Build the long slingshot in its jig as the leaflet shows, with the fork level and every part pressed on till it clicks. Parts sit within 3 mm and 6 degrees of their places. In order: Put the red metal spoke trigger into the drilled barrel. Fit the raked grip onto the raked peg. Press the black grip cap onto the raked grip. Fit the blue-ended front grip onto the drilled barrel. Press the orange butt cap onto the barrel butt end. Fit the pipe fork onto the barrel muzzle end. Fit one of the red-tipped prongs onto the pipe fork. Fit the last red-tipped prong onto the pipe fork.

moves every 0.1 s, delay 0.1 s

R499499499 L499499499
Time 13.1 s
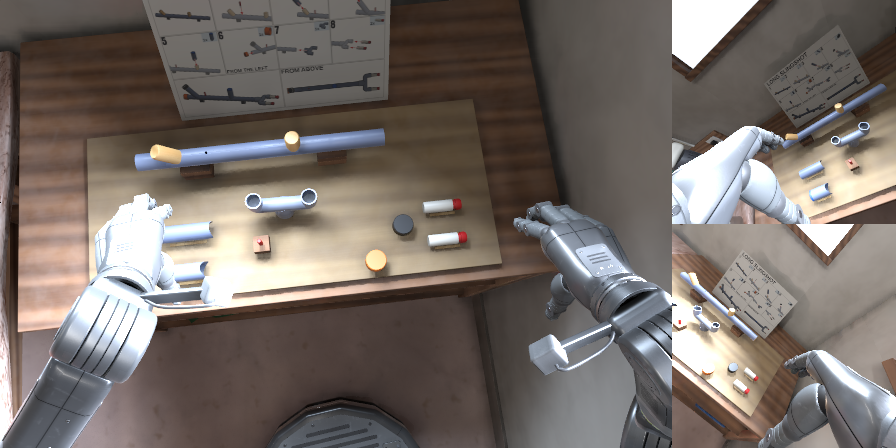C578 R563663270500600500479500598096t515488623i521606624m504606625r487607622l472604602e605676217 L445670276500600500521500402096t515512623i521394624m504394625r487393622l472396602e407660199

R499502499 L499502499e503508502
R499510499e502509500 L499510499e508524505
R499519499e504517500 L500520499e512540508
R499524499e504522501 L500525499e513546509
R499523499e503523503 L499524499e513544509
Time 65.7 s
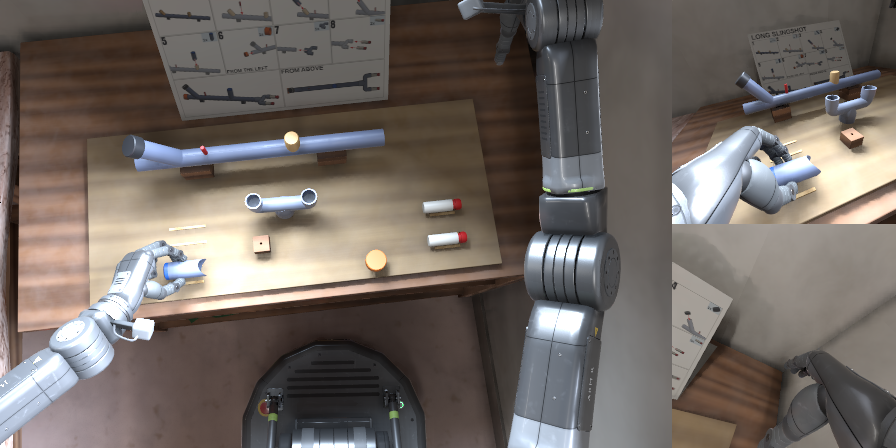C578 R565684368501600505510495599096t515488623i521606624m504606625r487607622l472604602e574664269 L429738280545588516510513401025t515474624i524434625m506433624r490460562l479460556e362669193

L522466519499502517500t502479494i498512497m500510497r500500497l500500498
L527473525499502519500t502481494i498510497m499508497r500500497l500500498e509520548
L531476529499502520500t502483496i498509498m499507498l500499498e517522563
L532476530500502521500t502485496i499508498r500499498l500499498e523517569
L531477529500502521500t501486497m500506498
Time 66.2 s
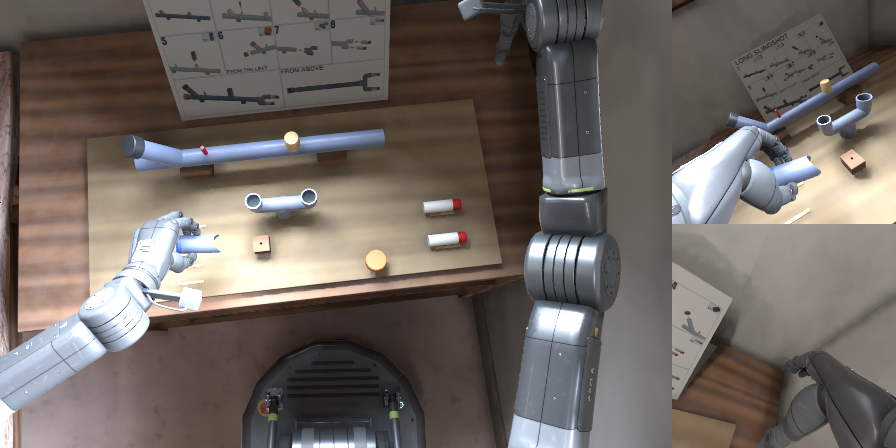C578 R565684368501600505510495599096t515488623i521606624m504606625r487607622l472604602e574664269 L439725290519597514504514401026t515475624i523434625m506433625r490460558l479460553e365675209

L531477528500502522500t501488497i499508498r499499499l500499499
L531479528499502522500i499507498m500505498r499499499
L532480529499502522500t501488497l500499499
L531482529500501521500r500499499
L531483529500501521500r500499499
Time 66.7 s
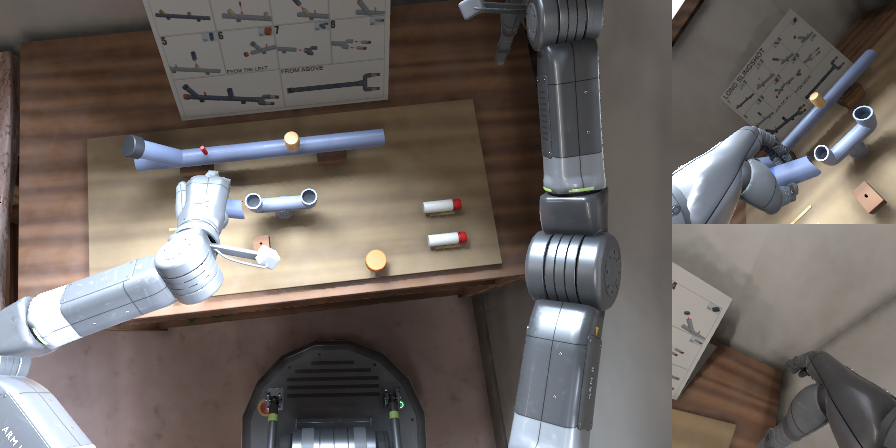C578 R565684368501600505510495599096t515488623i521606624m504606625r487607622l472604602e575664269 L453715305484598513495513401026t515475624i524434625m506434625r490458557l478459551e383678241

L530486528500502521500t501487497
L530487528500502521500e552483537
L530489529500502521500m500506498r500499500e554482532
L530490529500502520500e555483527
L530492529500502520500
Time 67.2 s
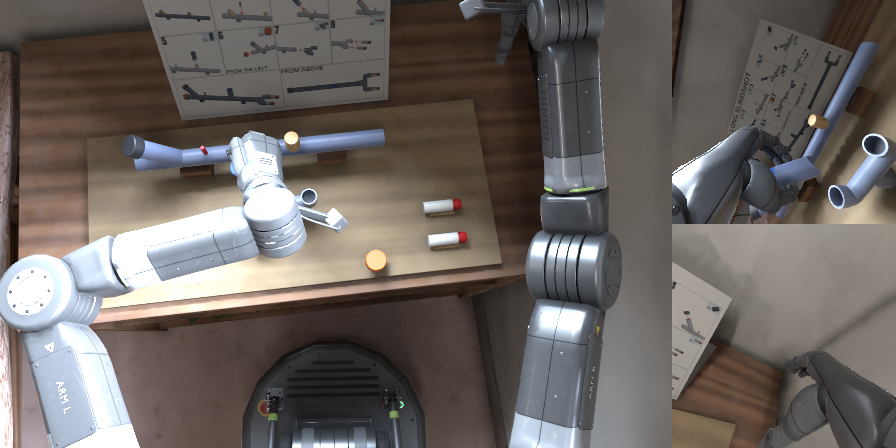C578 R566684368500600505510495599096t515488623i521606624m504606625r487607622l472604602e575664269 L466709319452587514488509401026t515475624i524434625m506434625r490457556l478458551e408671262

L530492529500502520500
L529493528500502520500
L527494527500503520500
L522499521500503519500
L516503516500502517500
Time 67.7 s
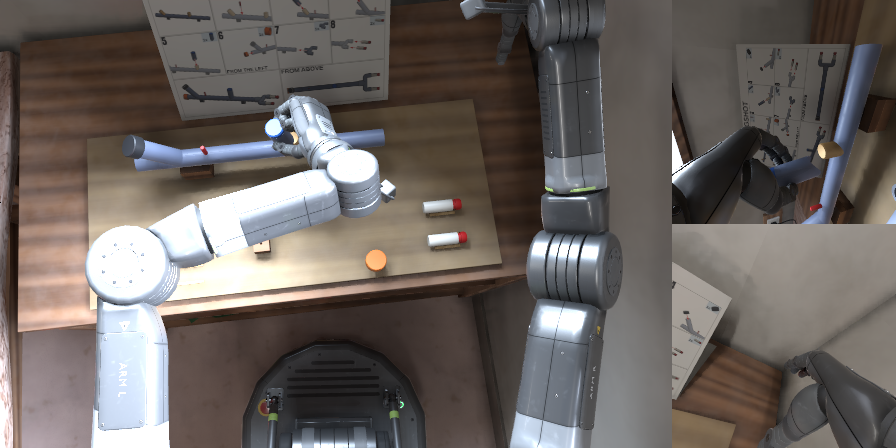C578 R566684368500600505510495599096t515488623i521606624m504606625r487607622l472604602e575664269 L479705333426565515483503401026t515475624i524434625m506434625r490457556l478458551e436666269

L508507509500502514500
L503509504500502511500
L500506500501501506500
hold
hold
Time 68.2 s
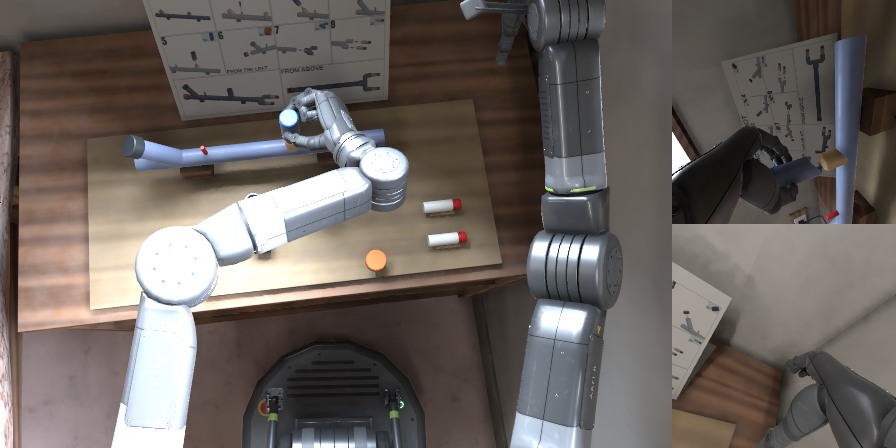C578 R566684368500600505510495599096t515488623i521606624m504606625r487607622l472604602e575664269 L483708337415550516481500402026t515475624i524434625m506434625r490457556l478458551e450667269

hold
hold
L498499498
hold
L498499498
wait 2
L499502498500502499500
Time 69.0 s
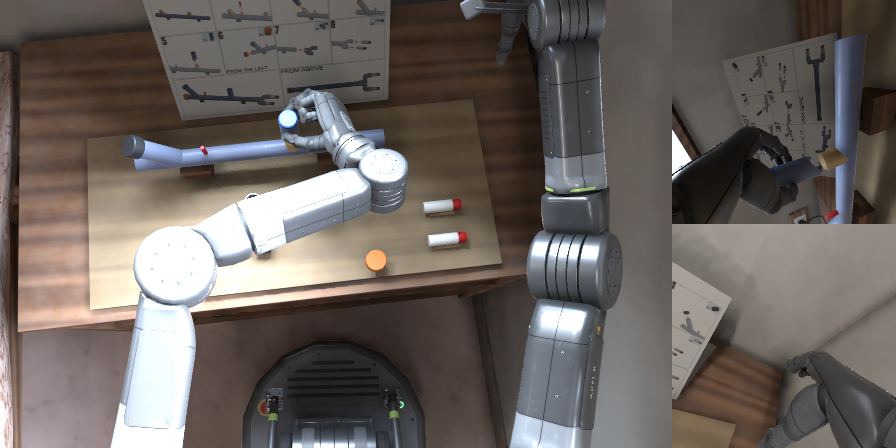C578 R566684368500600505510495599096t515488623i521606624m504606625r487607622l472604602e575664269 L482708336415550517481500402026t515475624i524434625m506434625r490457556l478458551e449667269

L499505498501503499500
L498507498
L498507498501501499500
L499507499
L499507499
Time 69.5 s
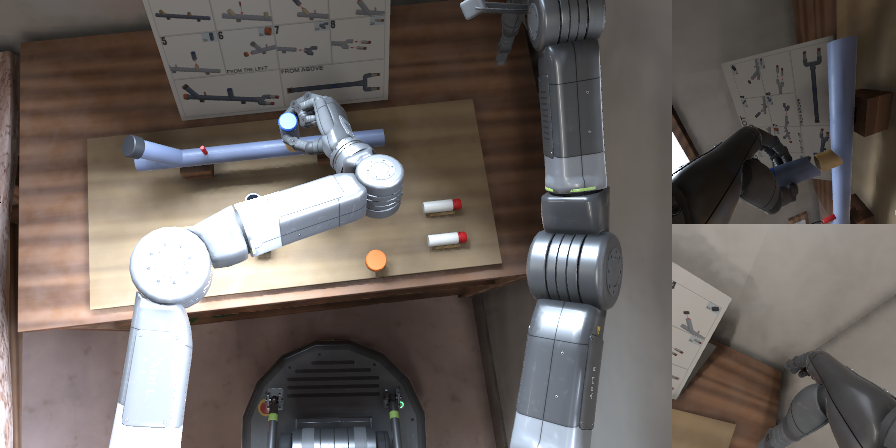C578 R566684368500600505510495599096t515488623i521606624m504606625r487607622l472604602e575664269 L482710336416551519478501402026t515475624i524434625m506434625r490457556l478458551e447669269

hold
hold
hold
L499505499
L499512499
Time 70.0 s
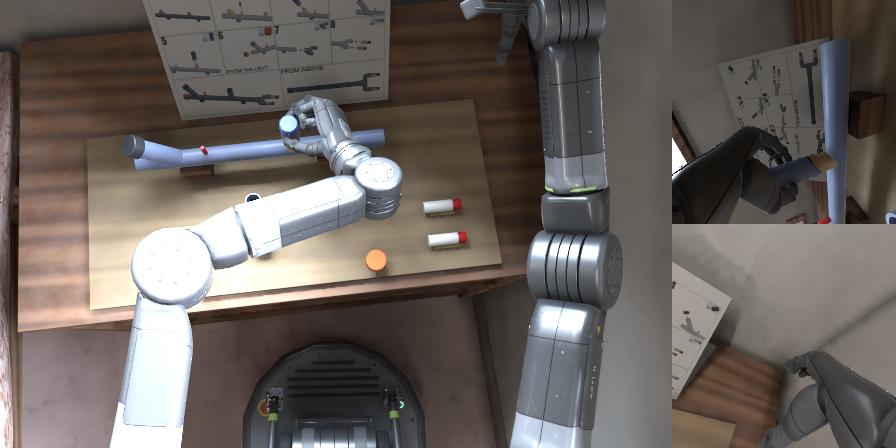C578 R566684368500600505510495599096t515488623i521606624m504606625r487607622l472604602e575664269 L482713336417551520478502402026t515475624i524434625m506434625r490457556l478458551e447670269

L499518499
L499517498
L499514498
L499511499
L499509499
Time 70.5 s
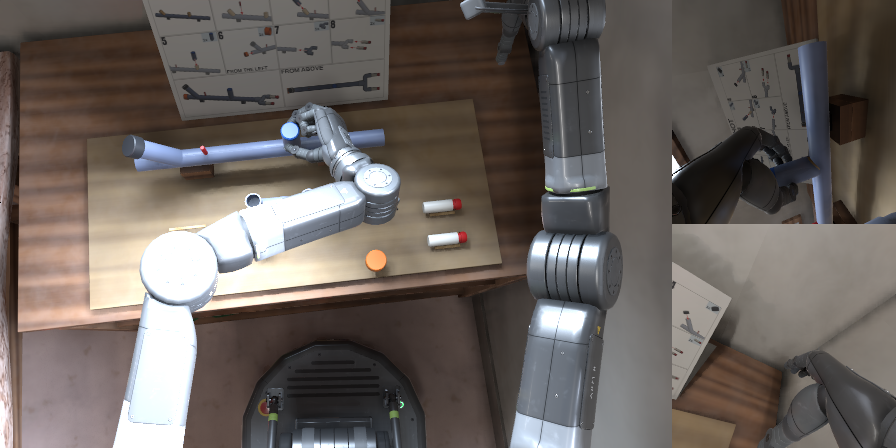C578 R566684368500600505510495599096t515488623i521606624m504606625r487607622l472604602e575664269 L482720336416551520478501402026t515475624i524434625m506434625r490457556l478458551e448674269

L499509499
hold
hold
Lt505486497
hold
L498498498
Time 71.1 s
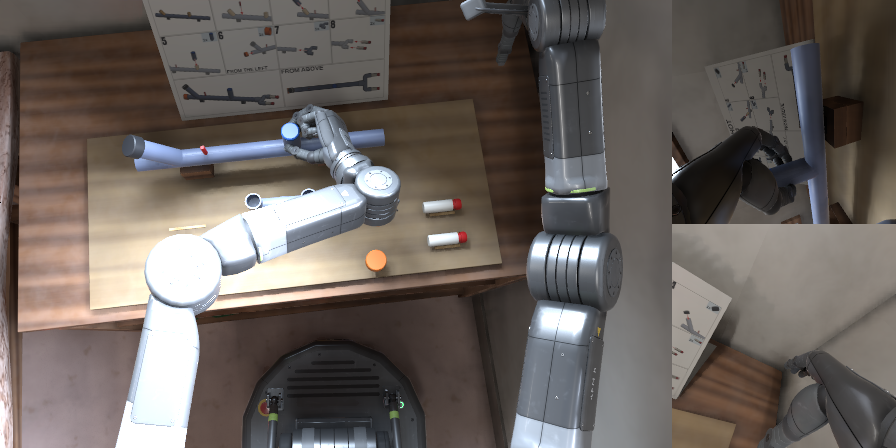C578 R566684368500600505510495599096t515488623i521606624m504606625r487607622l472604602e574664269 L482722336416551520478502402026t512475624i523435625m506434625r490457556l478458551e449676269

L498493498
L498493499t506486497
hold
L499496498
hold
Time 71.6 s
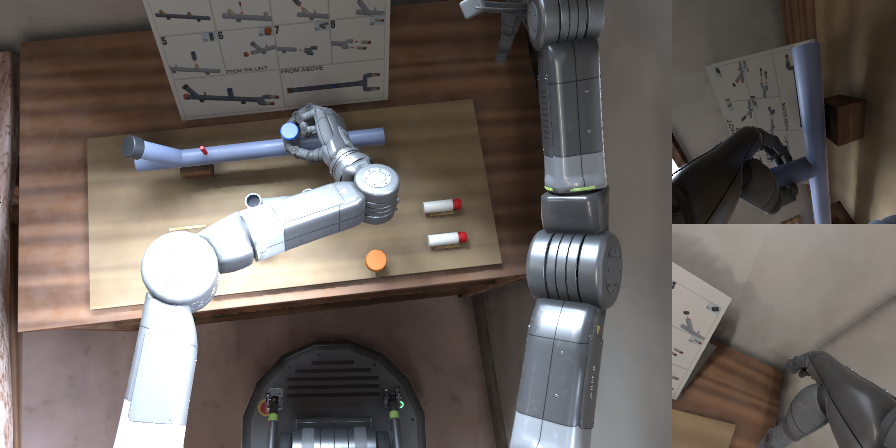C578 R566684368500600505510495599096t515488623i521606624m504606625r487607622l472604602e575664269 L482721336417552519478501402026t515475624i524434625m506434625r490457556l478458551e448675269

hold
hold
L499500500t501492499i500504500m500503499
L499501499t500499500i500501500m500501500
L499501499t500501500i500499500m500499500
Lt500501500i499498500m500498500
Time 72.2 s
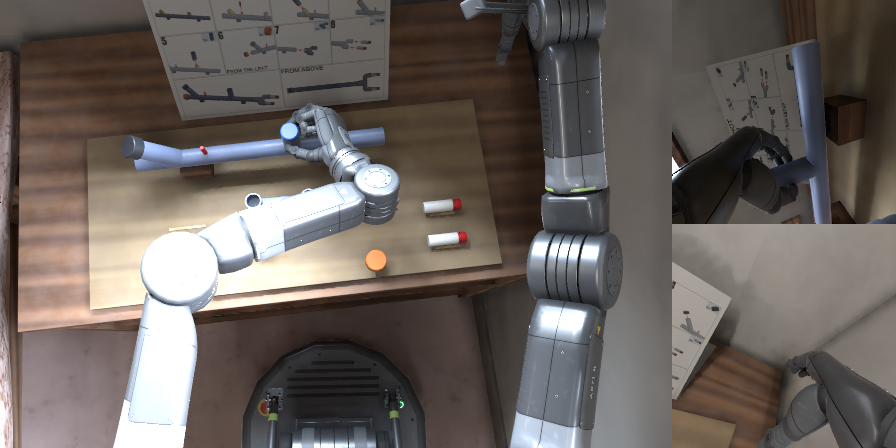C578 R566684368500600505510495599096t515488623i521606624m504606625r487607622l472604602e575664269 L482721336417552520478501402027t515476624i524434626m506433625r490457556l478458551e448675269

Lt500502500i500498500m500498500
Lt500503500i500497500m500497500
Lt500507500i500491500m500492500r500501502l500501501
Lt500510500i500488500m500488500r500500504l501502505
Lt500508500r500501504l500501504
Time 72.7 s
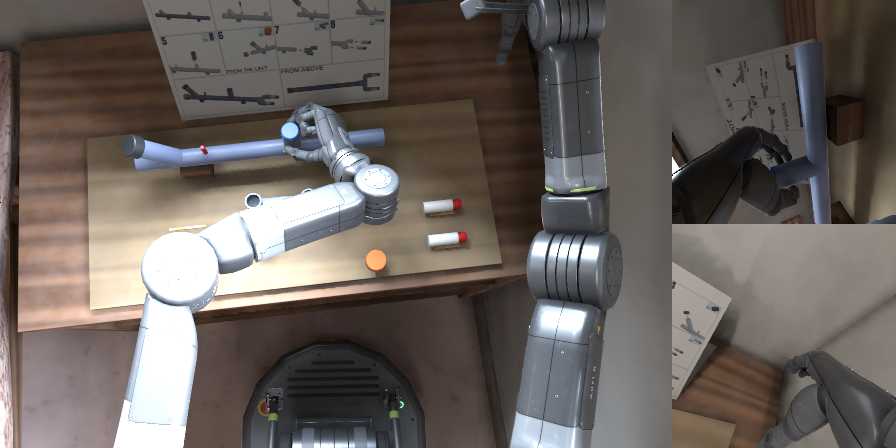C578 R566684368500600505510495599096t515488623i521606624m504606625r487607622l472604602e575664269 L482721336417551520478502402037t515480624i524429626m507428625r490457557l478459551e448675269

Lr500503504l500501503
Lr500503504l500500502
L501498498500501499500i500498500m500499500r500501505
L509494495499501498500t500501500m500498500l501500502
L517491490498502496500r500500502
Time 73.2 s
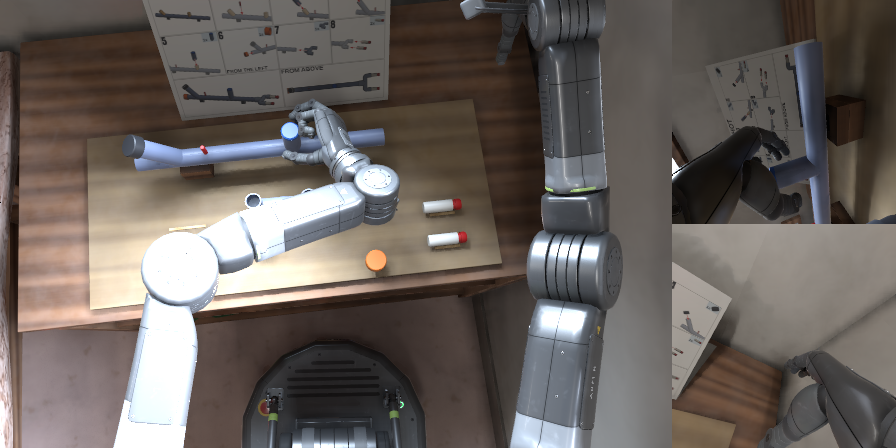C578 R566684368500600505510495599096t515488623i521606624m504606625r487607622l472604602e575664269 L482721336417551520478502402054t515488624i524419626m507419625r490460563l478460556e448675269

L525492480497504493500m500499500r500500501l500500502
L527497470496506489500
L527504462494507487500
L524508459493508485500l500500501
L524511457493508485500
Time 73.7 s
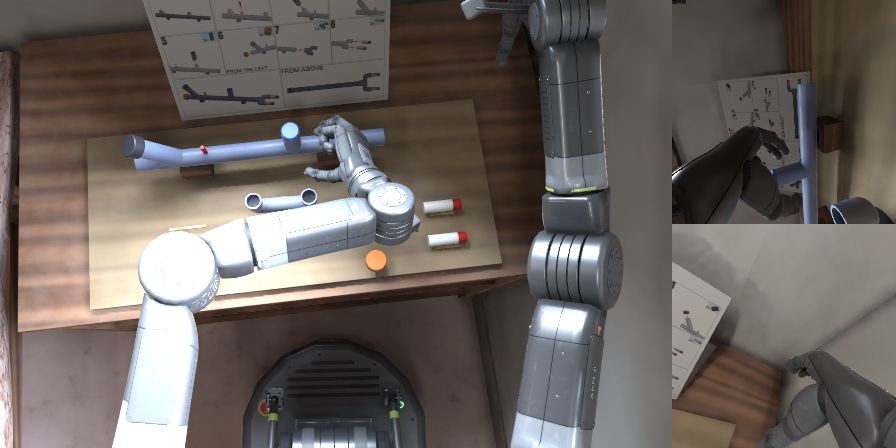C578 R566684368500600505510495599096t515488623i521606624m504606625r487607622l472604602e575664269 L494720326426563522470499404056t515489624i524418626m507417625r490460566l478460558e447675269

L523511457493508485500
L524512457493508485500l501501501
L523511458493508485500
L523511458493508485500
L523511457493508485500e494518495
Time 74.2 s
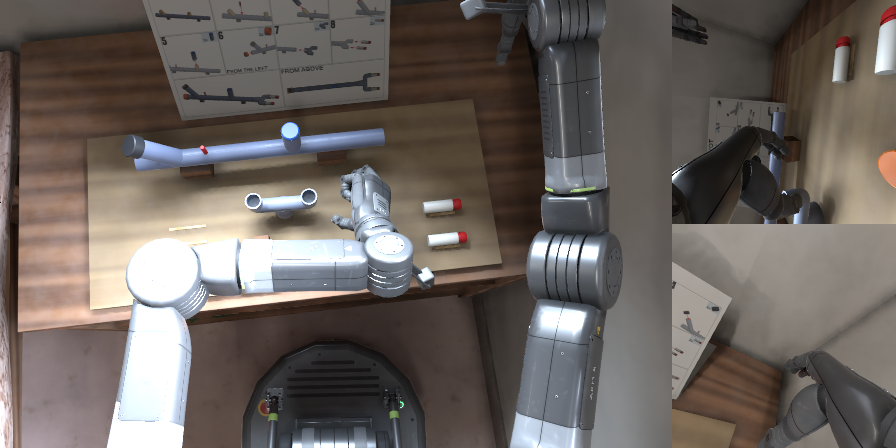C578 R566684368500600505510495599096t515488623i521606624m504606625r487607622l472604602e575664269 L506726306447582523457498410056t515489624i524418626m507417625r490460566l479461560e442683267

L523511459493507485500e495516495
L520510463493507486500e496517494
L516508470495506489500e497516494
L511506478496504492500e498512495
L506503488
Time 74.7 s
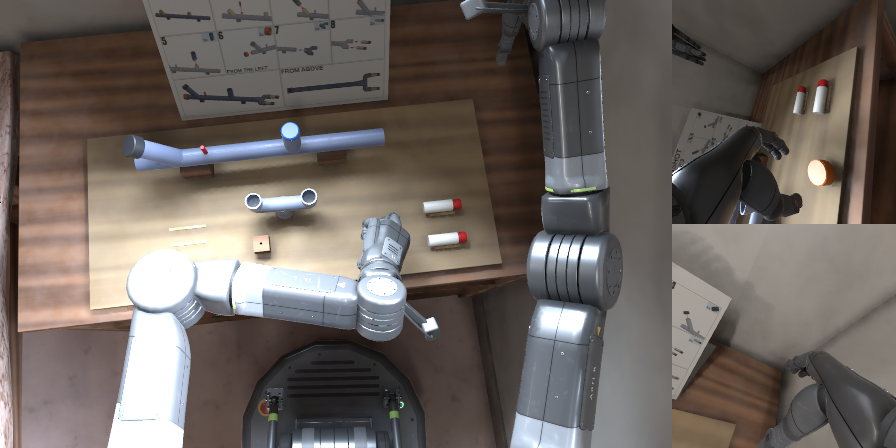C578 R566684368500600505510495599096t515488623i521606624m504606625r487607622l472604602e575664269 L518732287470594518446499416056t515489624i524418626m507417625r490460566l479461560e440692265

hold
hold
hold
L499500499
L499506499
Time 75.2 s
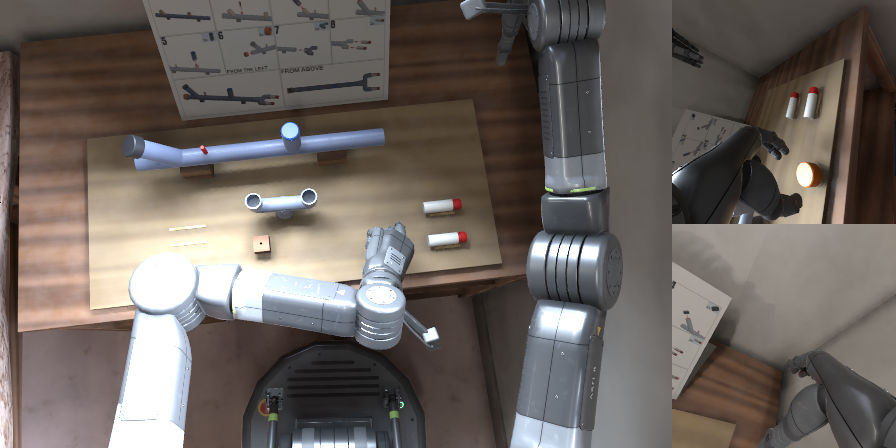C578 R566684368500600505510495599096t515488623i521606624m504606625r487607622l472604602e575664269 L520733284474595517444499417056t515489624i524418626m507417625r490460566l479461560e440693264

L499513500500500499500
L499518500
L499520500
L499519499
L499515499
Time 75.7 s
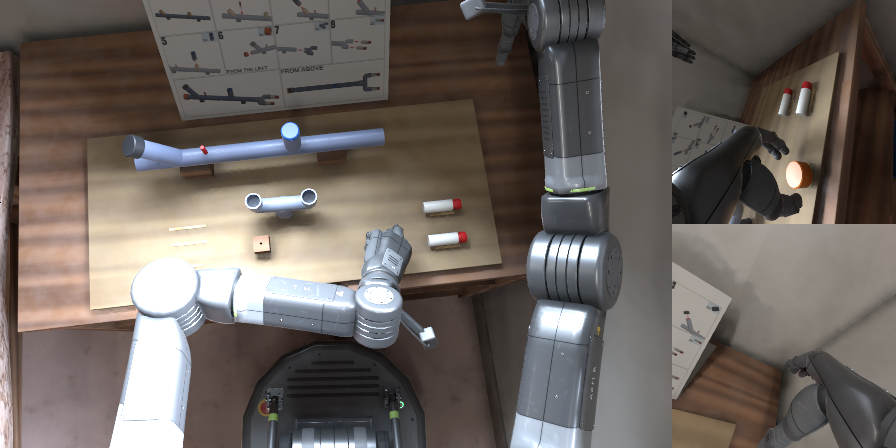C578 R566684368500600505510495599096t515488623i521606624m504606625r487607622l472604602e575664269 L520740284474595517444500417056t515489624i524418626m507417625r490460566l479461560e439697263

L499509499
hold
hold
hold
Lt500495500i500505500m500506500
L499499499501501500500t500489500i500511500m500511500
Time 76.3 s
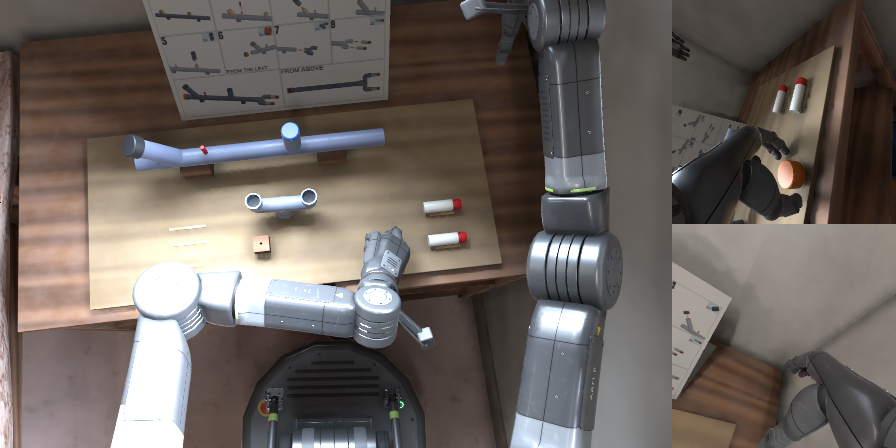C578 R566684368500600505510495599096t515488623i521606624m504606625r487607622l472604602e575664269 L520744284474595517444500417056t515489624i524418626m507417625r490460566l479461560e439699261

Lt500488500i500512500m500512500
Lt500489500i500512500m500512500
Lt500497500i500507500m500505500
Lt501500499i499503499m500500499
Lt502487497i499506498m499504498r500500498l500500498
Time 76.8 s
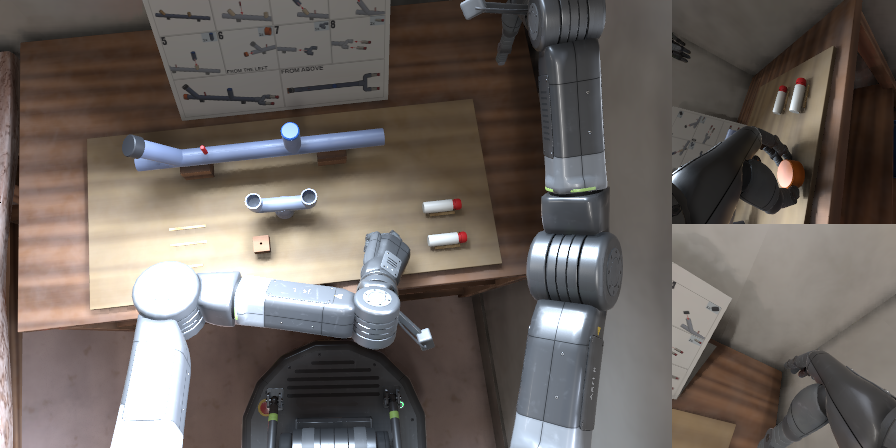C578 R566684368500600505510495599096t515488623i521606624m504606625r487607622l472604602e575664269 L520744284475595518444501417034t514479625i524431626m507431626r490460566l479461560e438699262

L499497499t503475493i498511496m499509496r500500497l500500497
L498487499500499498500t502477494i499511497l501500497
L496476499499498496500t502478494i498513497m500510497r500500497l501499497
L486469500498497492500r500500497e478490502
L473470501497496488500m500510497r500500497l500500498e461492498
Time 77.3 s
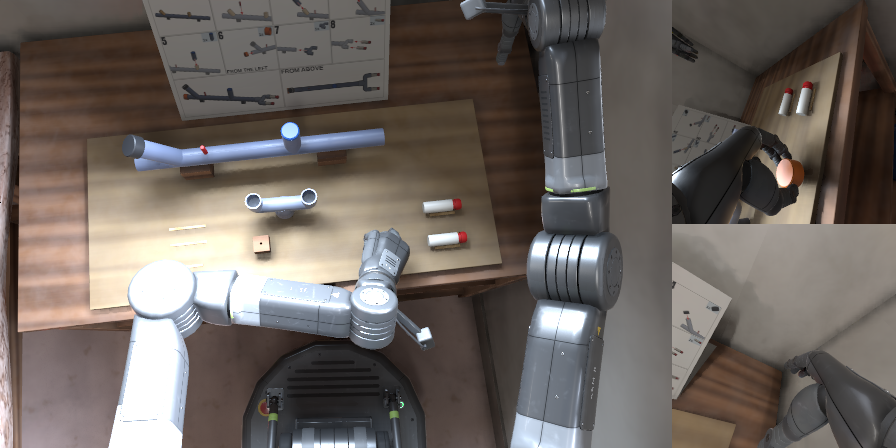C578 R566684368500600505510495599096t515488623i521606624m504606625r487607622l472604602e575664269 L519740284477596517445501417031t515477624i524431625m506431624r490460563l479461557e437698262

L457479503496494484500r500500497l500500498e440499488
L446489503495494482500t502476493i498514496m500511496l500500498e428505476
L440495503495493481500t502474492i498515496r500499497l500499498e422505465
L439496503496493481500t502473492m500512496l500499498e423501456
L440496503496493481500t502474492e427496449
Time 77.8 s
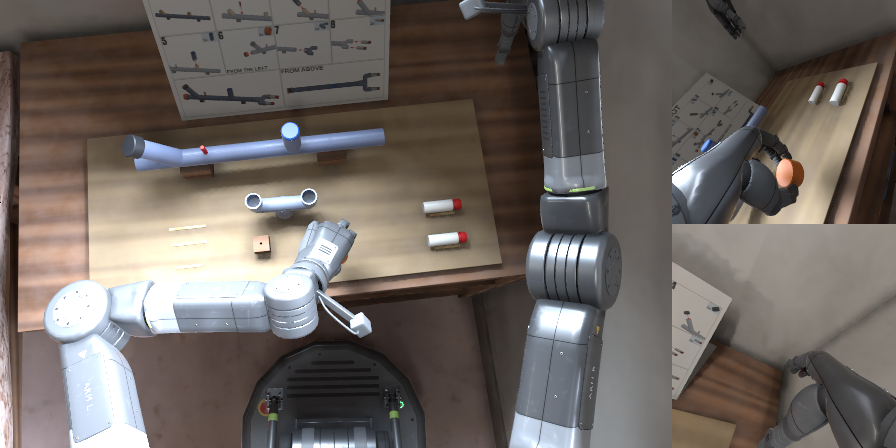C578 R565684368500600505510495599096t515488623i521606624m504606625r487607622l472604602e575664269 L497732286504600509455509411030t514477624i524431626m506432625r490460558l479460553e410697255

L440496503495494481500i498514496r500499499l500499499e433490444
L440497505495494481500t503476493m500511496l500499499e440484442
L439498507495493481500i498513496r499499499e447478442
L440499509495493481500t503477494r499499499
L441499511495493481500t503478494i498512497m499510497r499499499
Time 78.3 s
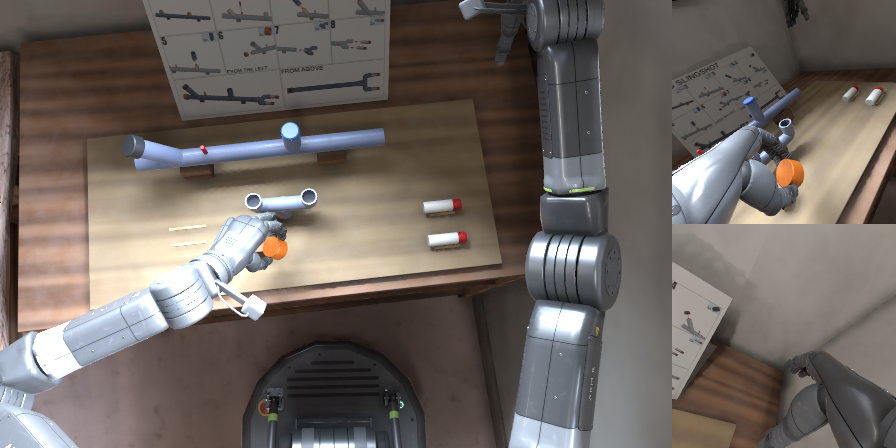C578 R565684368500600505510495599096t515488623i521606624m504606625r487607622l472604602e575664269 L470730288534594503469514406030t514477624i524431625m507432625r490459557l478458551e378692229

L444499513496494481500r500498499
L446499515496494483500
L450500517497494484500
L452500519497494485500e495498484
L453502520497494485500e499511487
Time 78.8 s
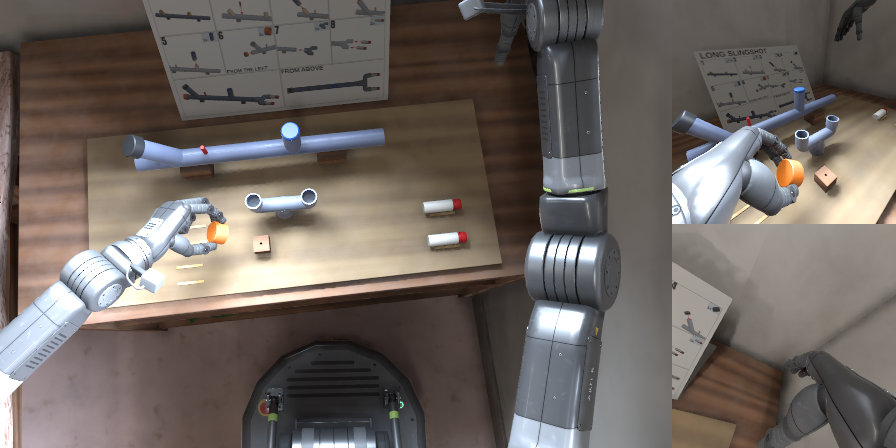C578 R565683368500600505510495599096t515488623i521606624m504606625r487607622l472604602e574664269 L446730295557582501481514403030t515477624i524431626m506432625r490457556l478458551e366680210

L450502521496495484500
L447502522496495483500
L446501523496494482500
L445501524496494482500
L445502525496494482500
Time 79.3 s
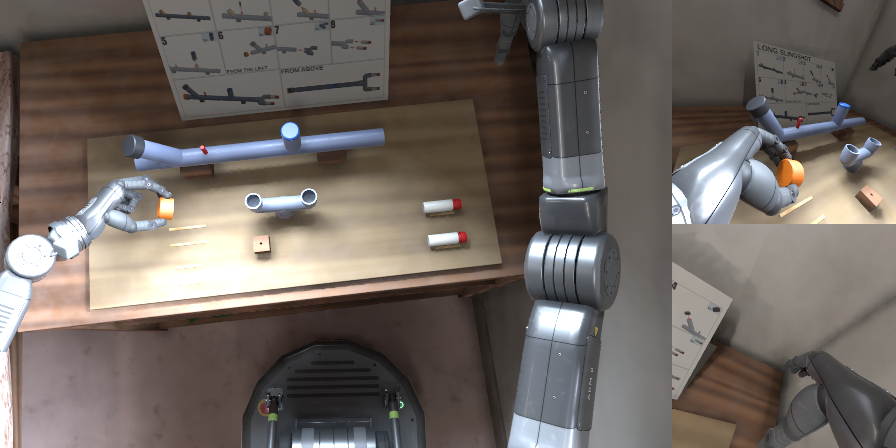C578 R565683368501600505510495599096t515488623i521606624m504606625r487607622l472604602e574664269 L419731307579562503496510401030t515477624i524431626m506432625r490457556l478458551e367688207

L448502527496494482500t501479494
L458505532496493482500
L472507535496493483500
L489508533497495487500e534519545
L500506526498497491500e530513537
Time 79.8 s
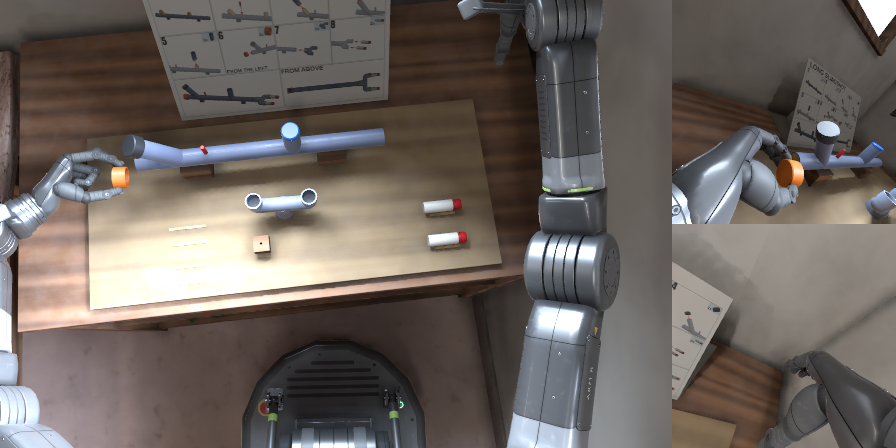C578 R565683368501600505510495599096t515488623i521606624m504606625r487607622l472604602e575664269 L400732321592539508507504400030t514477624i524431626m506432625r490457556l478458551e377699220

L504504513498498496500e518507521
L502501504e507502508
Le501500501
L501498499
hold
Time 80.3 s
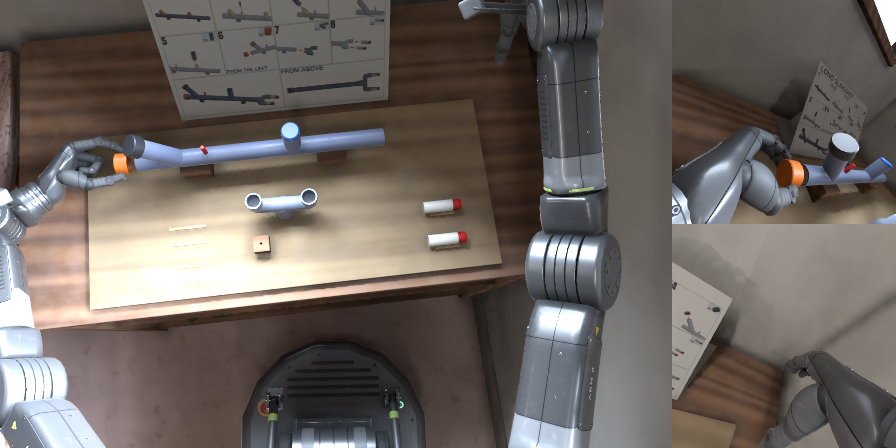C578 R565683368501600505510495599096t515488623i521606624m504606625r487607622l472604602e575664269 L400734328595531510510500401030t514477624i524431626m506432625r490457556l478458551e385703230

hold
L503498499501500499500
L505499499501499496500
L508499498501499495500
L508500498501499494500
L510499499
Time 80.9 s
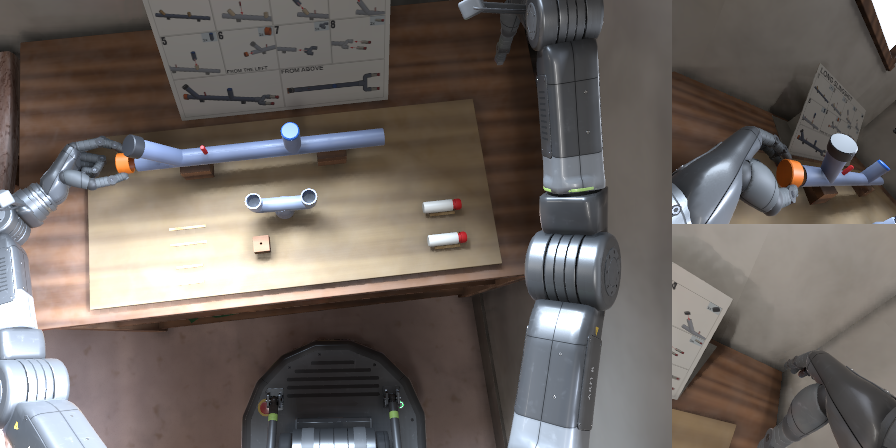C578 R565683368501600505510495599096t515488623i521606624m504606625r487607622l472604602e575664269 L401734328596527511511501401030t514477624i524431626m506432625r490457556l478458551e385704229

L512499500
L510498500
hold
hold
L501498499
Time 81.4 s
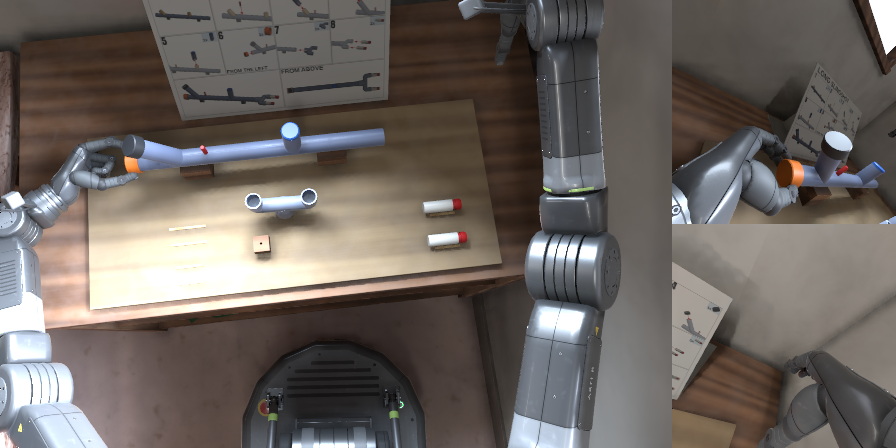C578 R565684368501600505510495599096t515488623i521606624m504606625r487607622l472604602e575664269 L405734328596524511511501401030t514477624i524431626m506432625r490457556l478458551e386706228

hold
L503498499
L507498500
L511498500
L513498500
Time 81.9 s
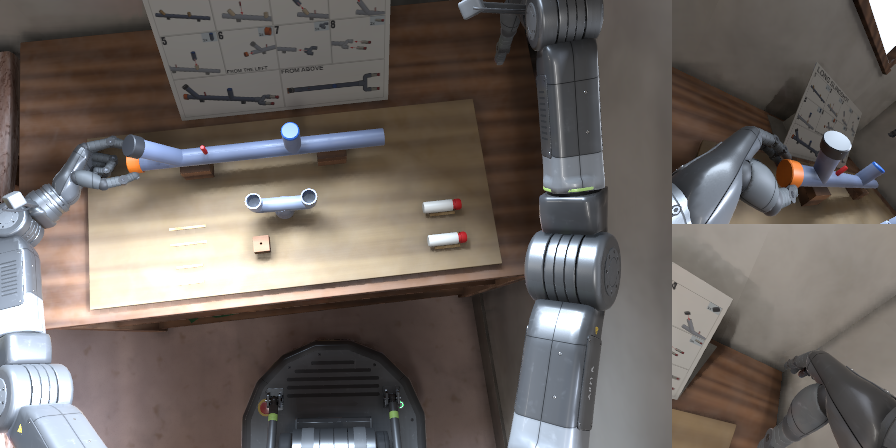C578 R565684368501600505510495599096t515488623i521606624m504606625r487607622l472604602e575664269 L406734328596524511512501401030t513477624i524431626m506432625r490457556l478458551e386706227

L512499500
L511499500
L511498500t503478495m500511496
L511498500t504477494i499513497
L510499500
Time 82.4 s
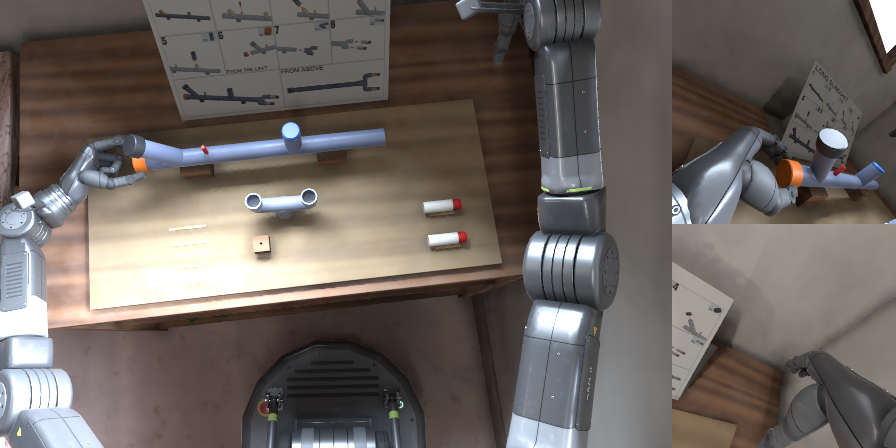C578 R564683368501600505510495599096t515488623i521606624m504606625r487607622l472604602e574664269 L409734329596524512512501401030t513477624i523431626m505432625r490457556l478458551e385707226

hold
L508498499
L505498499
L501498499
L499498498
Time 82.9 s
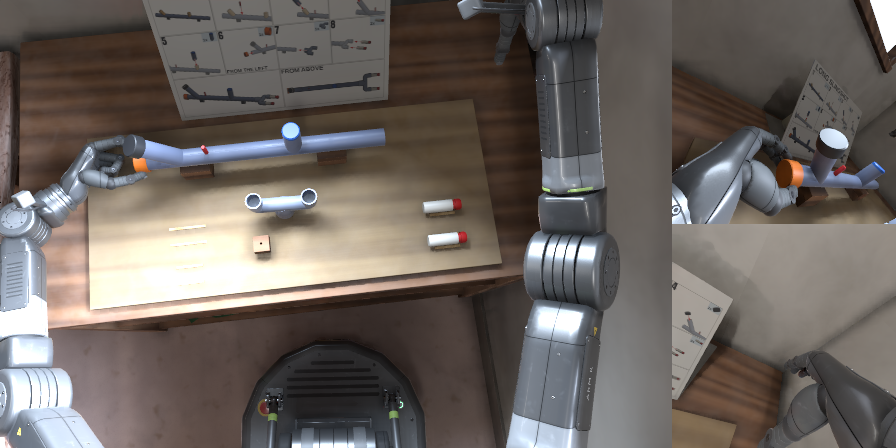C578 R565683368501600505510495599096t515488623i521606624m504606625r487607622l472604602e575664269 L409734329596524512512501401030t513477624i524432626m505432625r490457556l478458551e385707226

L497498498
hold
hold
hold
hold
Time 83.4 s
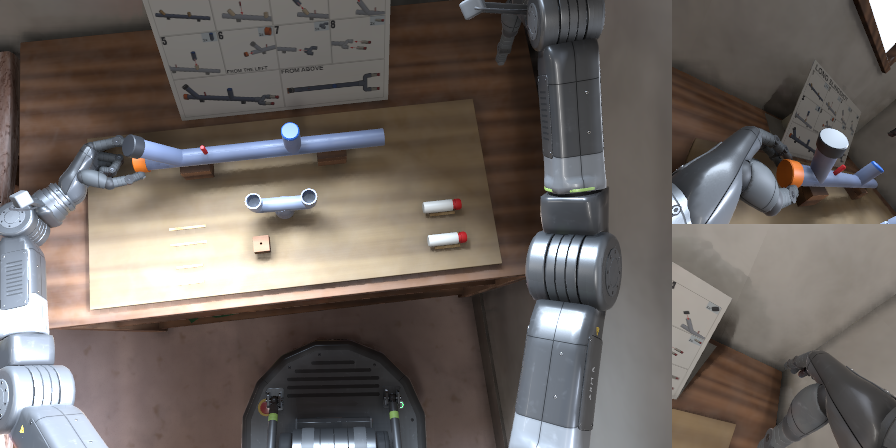C578 R566684368501600505510495599096t515488623i521606624m504606625r487607622l472604602e575664269 L409734329596524511511501401030t514477624i524432626m506432625r490457556l478458551e386707227

L501498499t503480495i498511497m500509497
L502498499t501491499i499505499m500504499
Lt500501500i500499500m500499500
hold
Lt500501500i500498500m500498500
Lt500501500i500498500m500498500
Lt500503500i500496500m500496500
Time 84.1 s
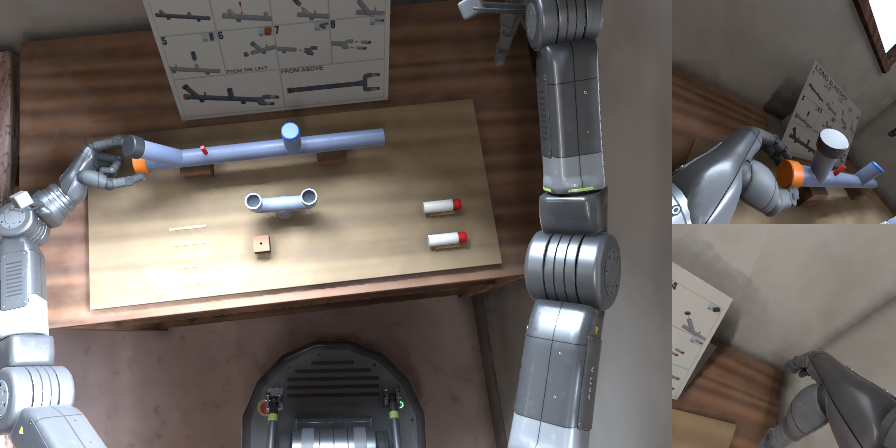C578 R565684368501600505510495599096t515488623i521606624m504606625r487607622l472604602e575664269 L409734329596524511512501401035t513480624i524430626m506430625r490457556l478458551e386707226

Lt501509500i500490500m500491500r500502504l500501504
Lt501510500i500489500m500489500l500501503
Lt501506500r500502507l501502506
Lt501502500r500501504l500501503
L503498499m501498500r500500504l500500503
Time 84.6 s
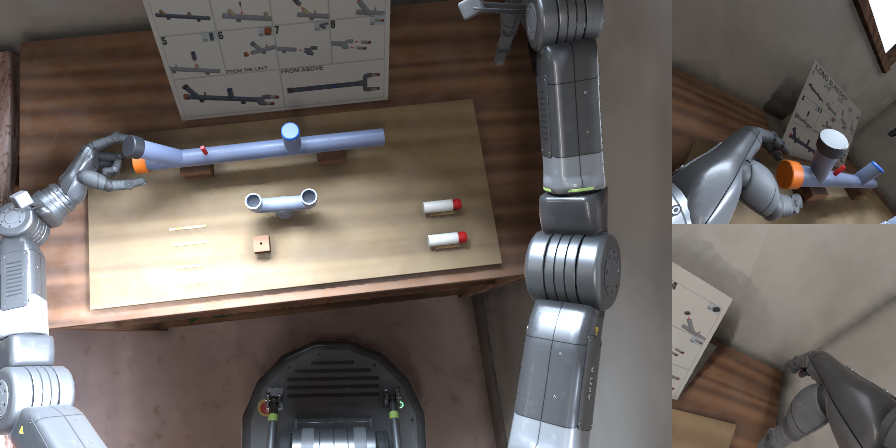C578 R565684368501600505510495599096t515488623i521606624m504606625r487607622l472604602e575664269 L409734329596524511512501401056t514489624i524418626m506418625r490459562l478460556e386707226

Lr500500502l500500502
Lr500500502
Lr500500502
Ll501500501
Lr500501501
L497497499
L488495498
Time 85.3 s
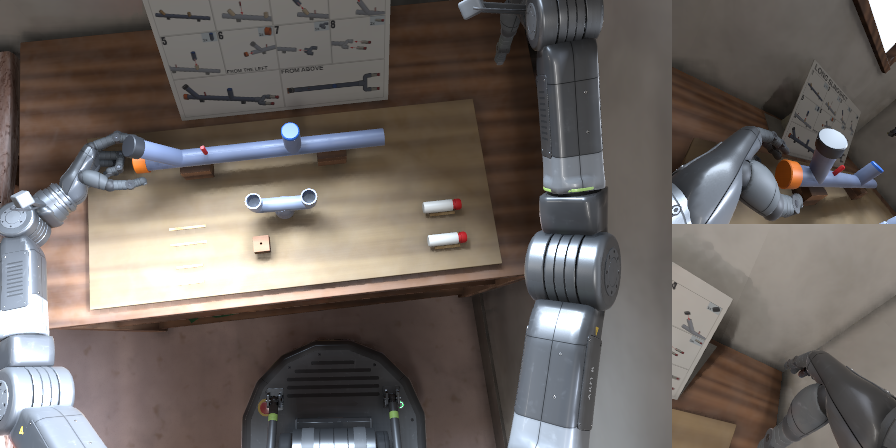C578 R565684368501600505510495599096t515488623i521606624m504606625r487607622l472604602e575664269 L409734329596524511511501401057t515489624i524417626m507417625r490460566l479461559e386708226

L479492494501500501500
L473489489502500503500
L479488480503500505500
L496488469504501507500
L512488460506501509500
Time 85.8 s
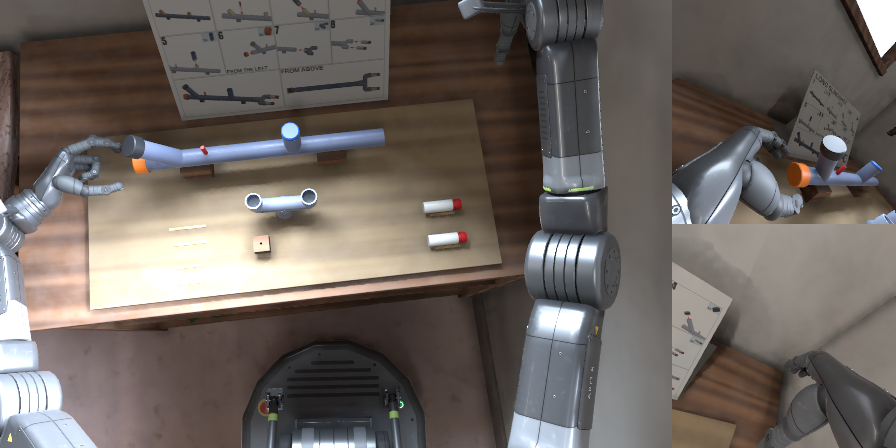C578 R565684368501600505510495599096t515488623i521606624m504606625r487607622l472604602e575664269 L400731325596527512512503401057t515489624i524417626m507417625r490460566l479461559e383705224

L524487455508501510500e478498441
L530487457509501512500e482495445
L533489464509501513500e487492456
L533490473510501514500
L531493482510501515500
